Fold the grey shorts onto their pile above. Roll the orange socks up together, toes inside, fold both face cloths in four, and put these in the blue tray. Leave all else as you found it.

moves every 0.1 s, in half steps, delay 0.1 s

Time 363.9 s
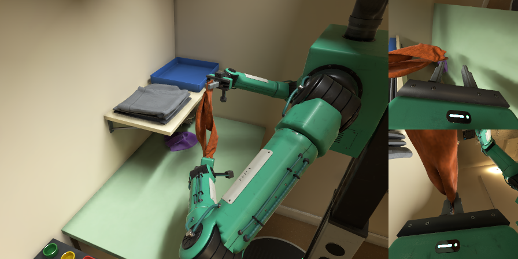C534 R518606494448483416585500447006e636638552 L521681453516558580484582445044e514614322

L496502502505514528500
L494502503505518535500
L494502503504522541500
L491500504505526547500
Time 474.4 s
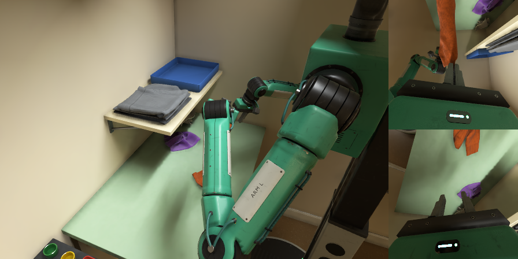C534 R557666522467593514411474462040e657638552 L534616464523547585411475538003e523634335

hold
hold
hold
hold
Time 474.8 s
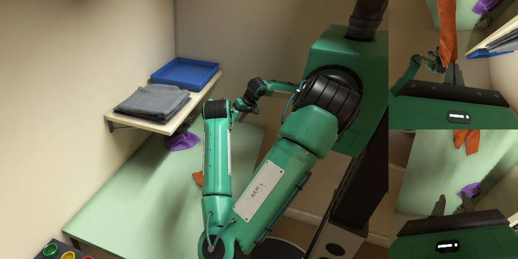C534 R557666522467593514411474462040e657638552 L534616464523547585411475538003e523634335

R499502497500494500510 L497500489
R495504497501486498500 L491502476499500502500
R489508496500478496500 L483504462
R483512493500472496500 L476506454497500501500
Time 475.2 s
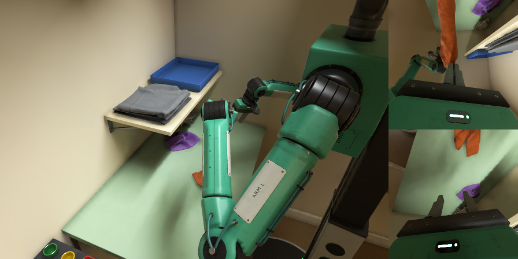C534 R556667522467593513413475457050e657637552 L532616462523547585411475538003e524633332

R483516490501468494500 L473506450496500502500
R483518490501468494500 L475506451496500502500
R483518490500468496500 L477508452497500501500
R484522488500468496500 L479510453497500501500
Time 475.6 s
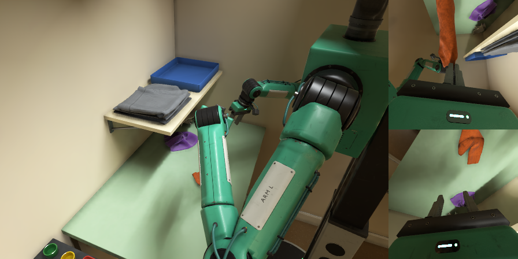C534 R552670520469595506424479439050e653636554 L527618452522549584411475538003e525624320

R482524487503468495500 L479508456496500502500e508446449
R480526486503468495500 L479508456496500502500e508446454
R477526487500468496500 L478508455495500501500e512452459
R478526485500468496500 L478508458e515458462
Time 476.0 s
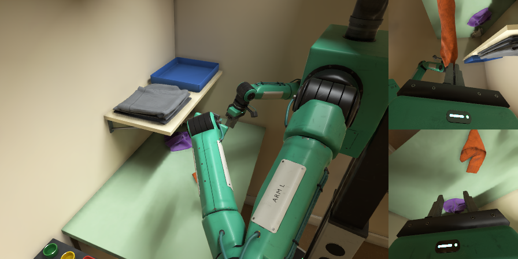C534 R548675518472596501440483422050e648635555 L522620442522552583411475539003e528612308

R478528485500468496500 L482508460497500501500
R478530485501468494500 L484510461496502502500
R478530485501468494500e461496500 L483510462
R478530483501468494500 L481510461497500501500
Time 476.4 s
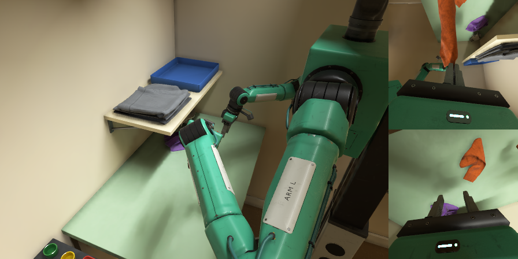C534 R543682515476597495459485410050e641636555 L517622433521554581412475540003e532603300

R477534484503470495500 L483510462
R476536482506470494500 L484510463
R475540479507470492500 L486512464
R474542478507470492500 L485512466
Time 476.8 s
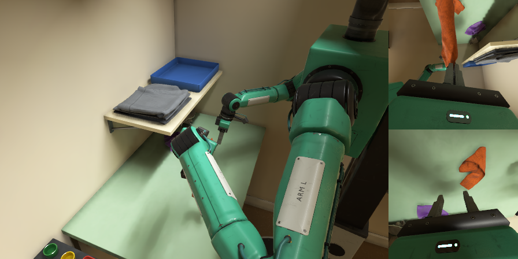C534 R537689511483598492480489403050e632636554 L512624425521555581412476540003e537600296

R473544475507470492500 L485512466
R471546474507470492500 L486510469
R471548474507472492500 L489510471
R473548475506472494500 L490512473
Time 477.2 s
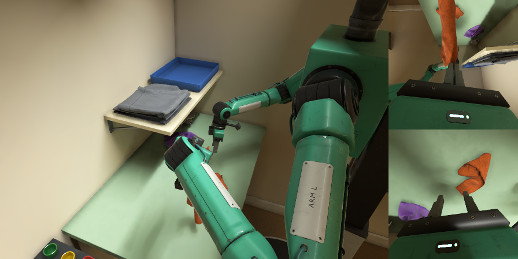C534 R531699506490599494502494400050e620638549 L508627418521555581412476540003e544602294

R473546475506472494500 L489512475
R473546475506474494500 L491510476
R474548473506476494500 L492510477
R476546474505476496500 L494510478
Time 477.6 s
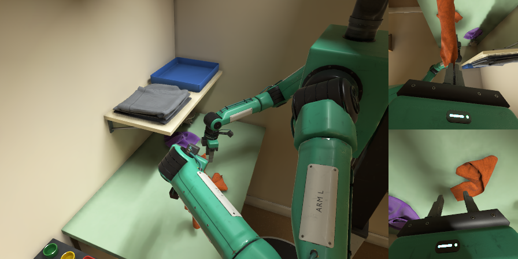C534 R524710500497600497522498403050e609639542 L505630412521555581412475540003e549604293

R480534482504482498500 L496506484
R489522487504488498500 L498504492
R496510495 L502502497
R501502498
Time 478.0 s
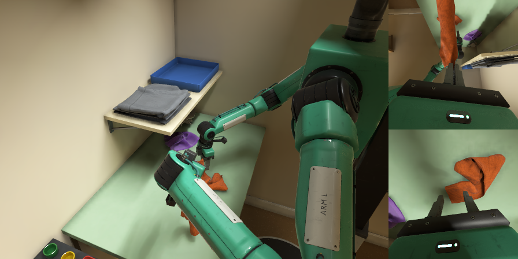C534 R519718496500600500535500407050e601640535 L503632409521555581412475540003e551605293

hold
hold
L502498501
hold
